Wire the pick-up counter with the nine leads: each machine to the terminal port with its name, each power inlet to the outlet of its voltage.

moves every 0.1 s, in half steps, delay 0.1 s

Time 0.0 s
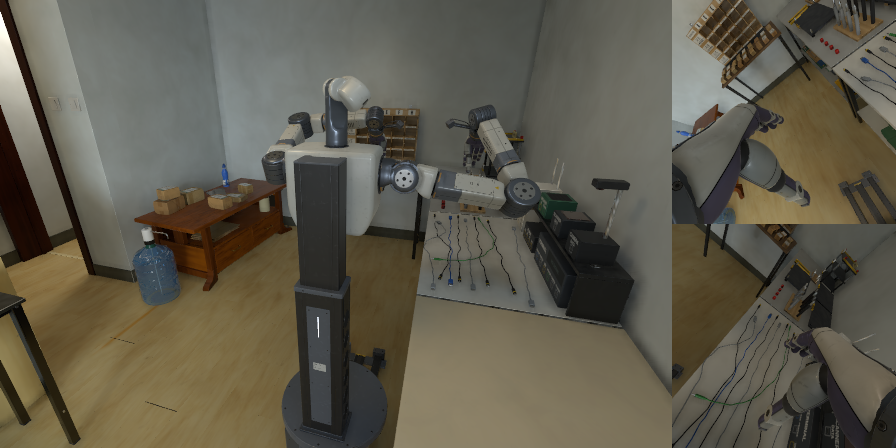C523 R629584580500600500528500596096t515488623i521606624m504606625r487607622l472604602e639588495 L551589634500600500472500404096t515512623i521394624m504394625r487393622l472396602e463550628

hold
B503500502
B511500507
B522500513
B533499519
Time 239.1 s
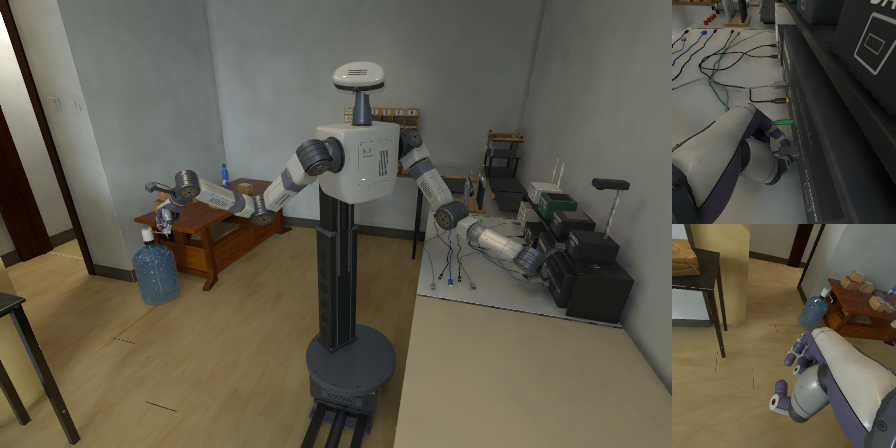C523 R350626518476594477431500572011t517528606i517566608m507543574r490540566l479539559e428623565 L693677517561579494491500400002t511464622i516440625m507455563r490457556l478458551e614628560

L513496493
L513500495
L513504495
hold
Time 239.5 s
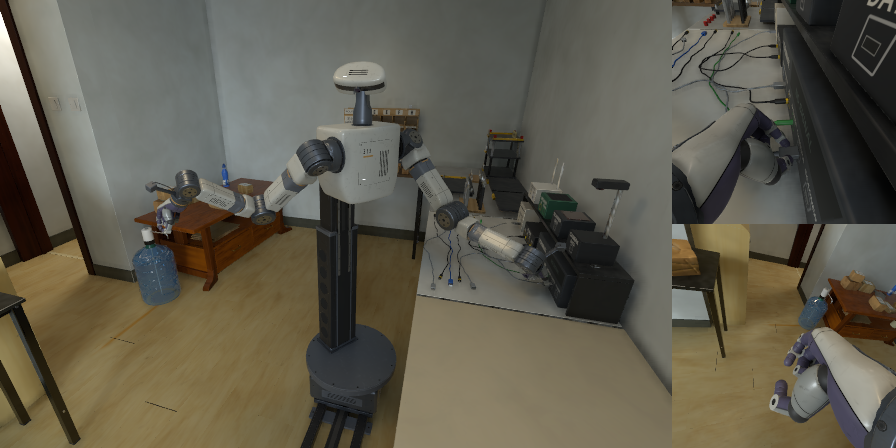C523 R350626518476594477431500572011t517528606i517566608m507543574r490540566l479539559e428623565 L693677517561579494491500400002t511464622i516440625m507455563r490457556l478458551e614628560

hold
hold
L510502498500508500500
L504502501500514500500t514467483
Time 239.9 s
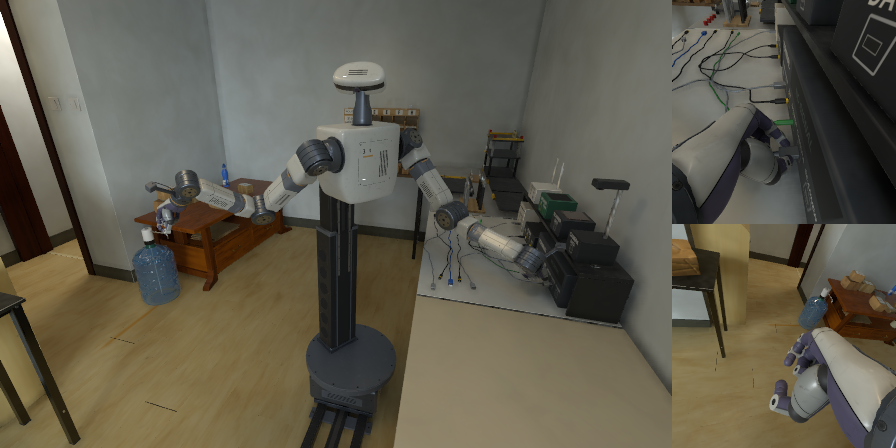C523 R350626518476594477431500572011t517528606i517566608m507543574r490540566l479539559e428623565 L693677517561579494491500400002t511464622i516440625m507455563r490457556l478458551e614628560

L499502504500518498500
L497500505498518498500
L496500503498512500500
L498500500500506500500
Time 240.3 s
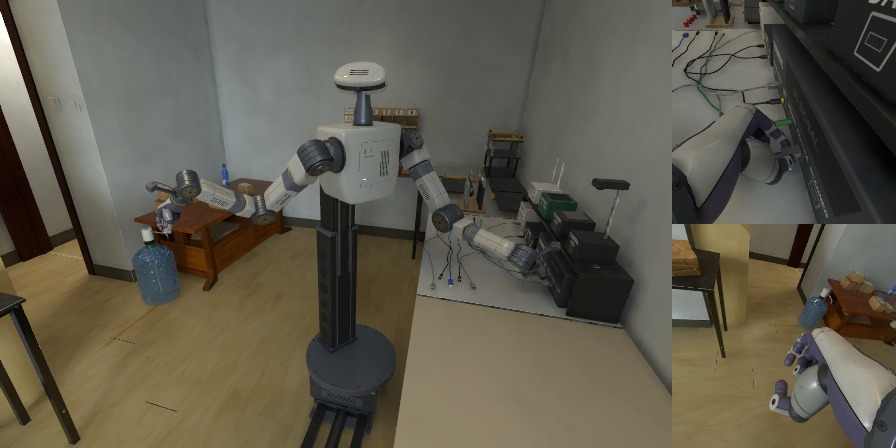C523 R350626518476594477431500572011t517528606i517566608m507543574r490540566l479539559e428623565 L692677518560579486478499402002t515465623i516440625m507455563r490457556l478458551e612634567

hold
hold
Lt505481493i503520492
Lt499500500i500501500
Lt500502500i500498500
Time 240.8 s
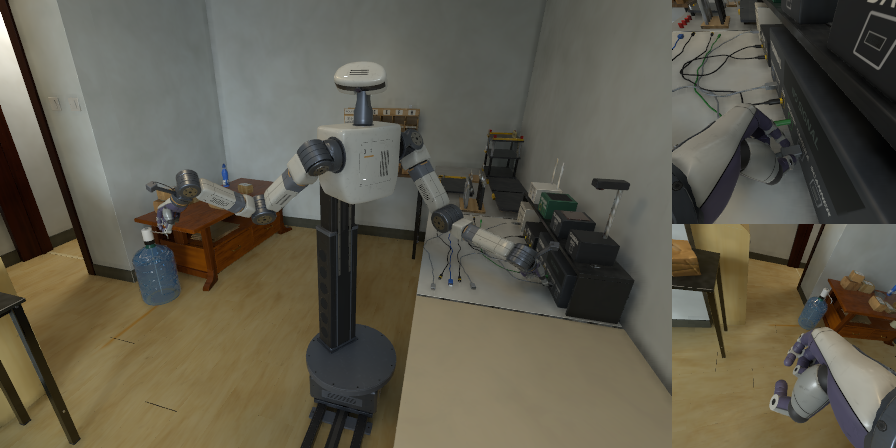C523 R350626518476594477431500572011t517528606i517566608m507543574r490540566l479539559e428623565 L692677518560579486477500403004t515466623i515440626m507455563r490457556l478458551e612634568

L498500500t501504500i500496500
Lt501507500i500493500m500500502r500501502l500501501
Li499493500m500503504r500503503l501502505
Lt500504501i500497500m500500505r500502506l500501504
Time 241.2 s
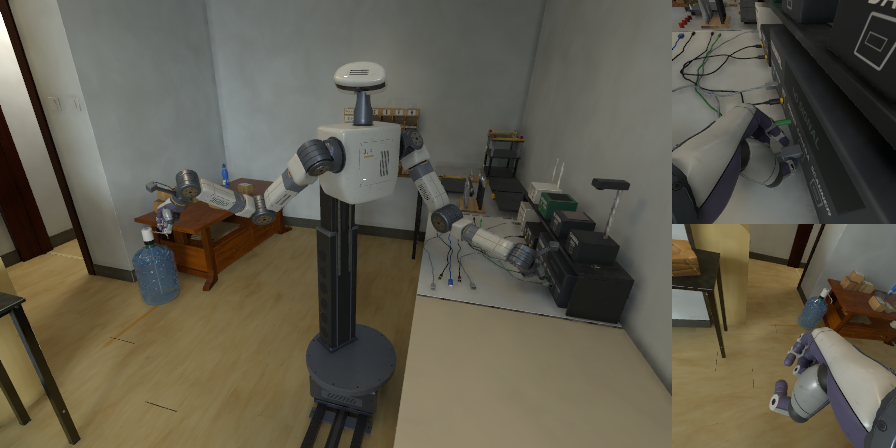C523 R350626518476594477431500572011t517528606i517566608m507543574r490540566l479539559e428623565 L692677518560579486477500403013t515473623i515432626m507456565r490459557l478460552e612634568

Lm500500506r500501504l501502504
Li500501500m500500503l501501504
Lm500500502r500500502l501501504
Lm500500502r500500502
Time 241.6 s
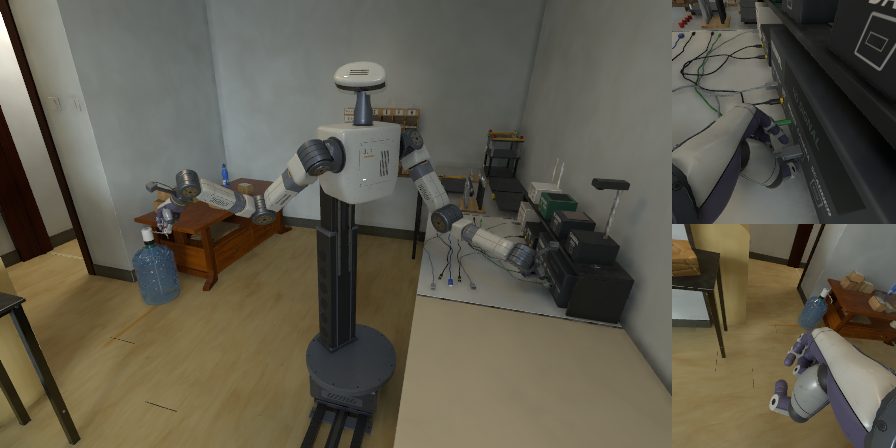C523 R350626518476594477431500572011t517528606i517566608m507543574r490540566l479539559e428623565 L692677518560579486477500403015t515474624i515432626m507457570r490460562l479461558e612634568

Lr500500502
L498496500m500500502r500500502
L496490501m500500502r500500502l500500501
L491480504m500500502r500500502
L481468506m500500502
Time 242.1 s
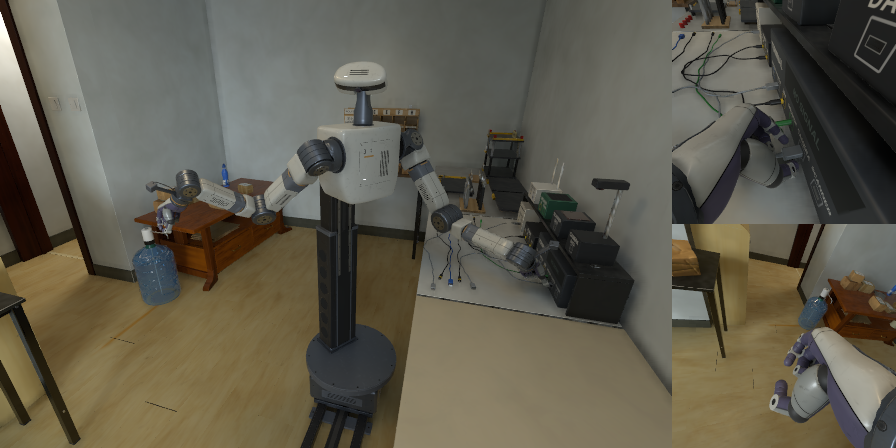C523 R350626518476594477431500572011t517528606i517566608m507543574r490540566l479539559e428623565 L692676518560579486477500403015t515474624i515432626m507457572r490460565l479461559e612634568

L466456511
L448450515
L442452518
L448464517
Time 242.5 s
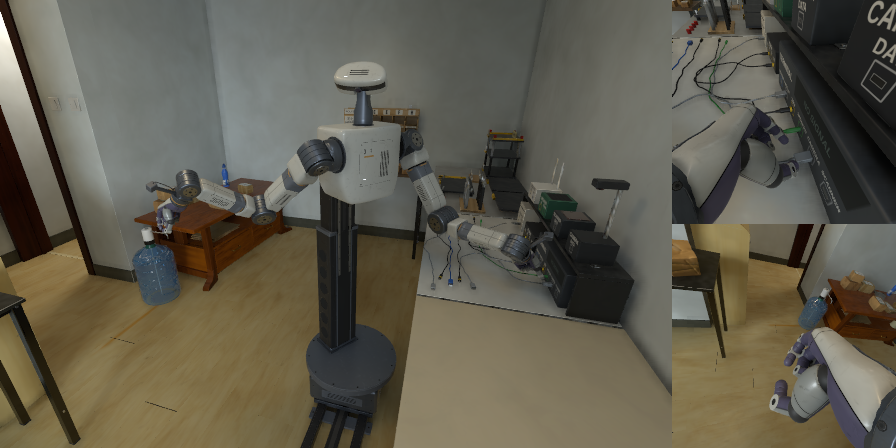C523 R350626518476594477431500572011t517528606i517566608m507543574r490540566l479539559e428623565 L685668520560579486477500403015t515474624i515432626m507457574r490460566l478461560e609638572

L466480511
L482492504
hold
hold
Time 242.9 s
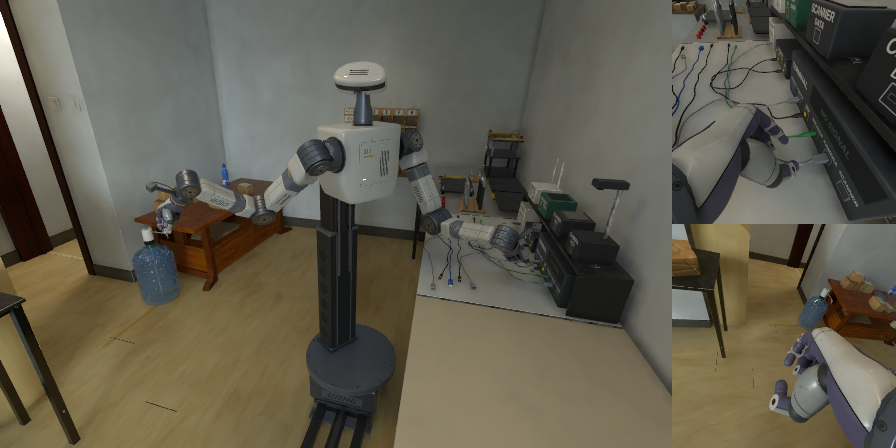C523 R350626518476594477431500572011t517528606i517566608m507543574r490540566l479539559e428623565 L677662522560579486477500403015t515474624i515432626m507457574r490460566l478461560e605640576

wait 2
Lt499504501i499495501
Lt499515502i499482502
Lt500528501i500470500
Lt501532498i501470497
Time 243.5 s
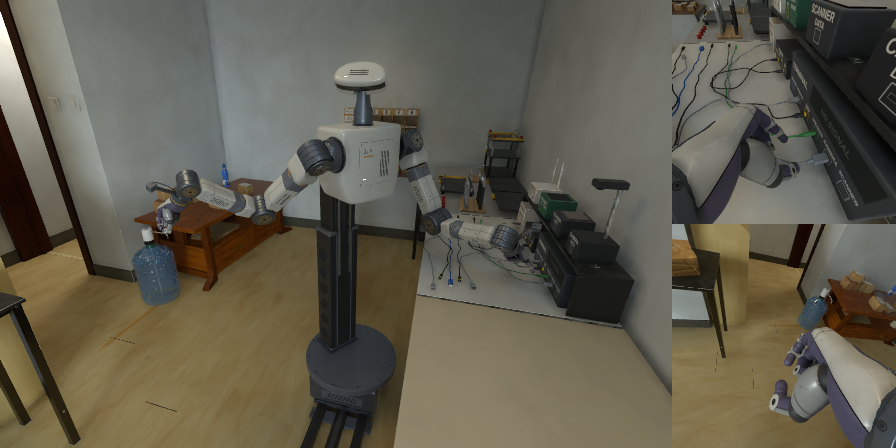C523 R350626518476594477431500572011t517528606i517566608m507543574r490540566l479539559e428623565 L677662522560579486477500403030t514484626i514420628m507457574r490460566l478461560e605640576

Lt501523496i501481496
Lt500512497
Li500497499
hold
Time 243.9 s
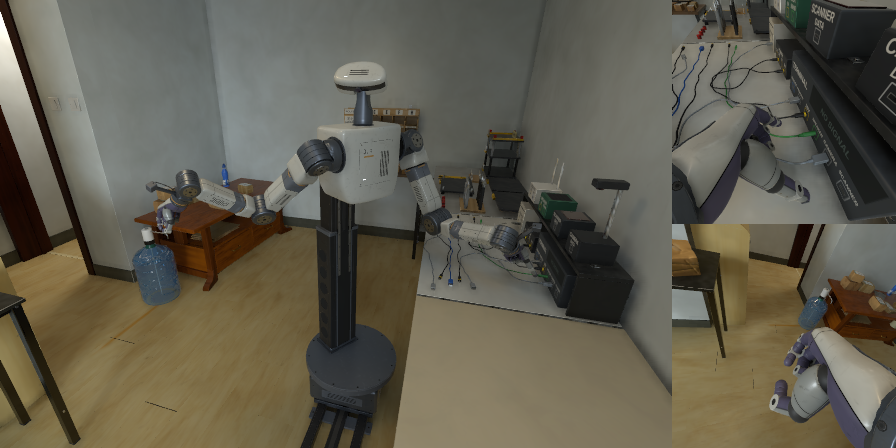C523 R350626518476594477431500572011t517528606i517566608m507543574r490540566l479539559e428623565 L677662522560579486477500403069t516511623i515397624m507457574r490460566l478461560e605640576

hold
L493500504500506500500t500495501i500506501
L481498508500514502500t500488502i500511502
L468498515501526504500t500486501i500513501e493518555
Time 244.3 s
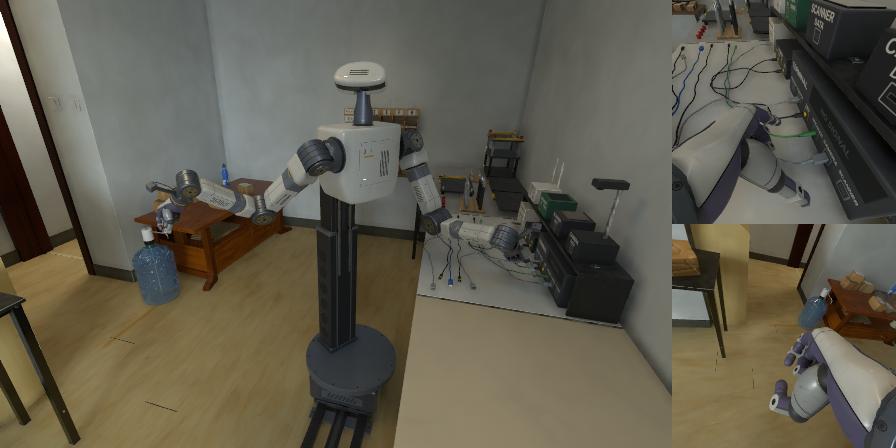C523 R350626518476594477431500572011t517528606i517566608m507543574r490540566l479539559e428623565 L676662522560579484475500403066t515509624i515399625m507457574r490460566l478461560e604642578

L461496518501534504500t500488498i500513494e492520571
L455496519501538504500t500490492i500511490e489520578
L453496518503538504500t500488484i501512483
L455498517503538504500t501490485i501510488
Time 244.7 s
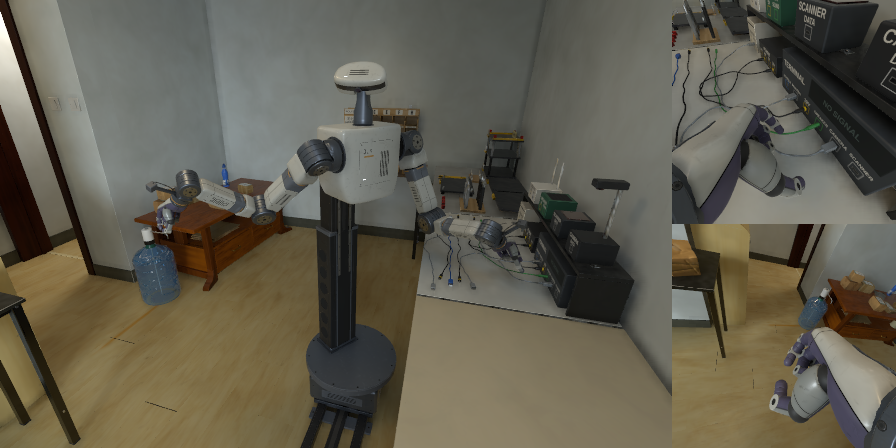C523 R350626518476594477431500572011t517528606i517566608m507543574r490540566l479539559e428623565 L669662525553580473456499410043t515494622i515415620m507457574r490460566l478461560e603645589

L455502517503538504500t501489490i501510493
L455506519503540504500t501489495i501509498
L455510517502540502500t501490498i501506499e498496580
L453512518502540502500t501492499i501505500e500490582
